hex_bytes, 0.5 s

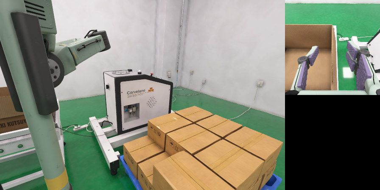R -675 183 916, -41 61 68, 86 0 52, 66. Camera 500, 0 31 95, 100 -1 0

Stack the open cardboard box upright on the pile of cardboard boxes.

77180D8E5800800800A3C
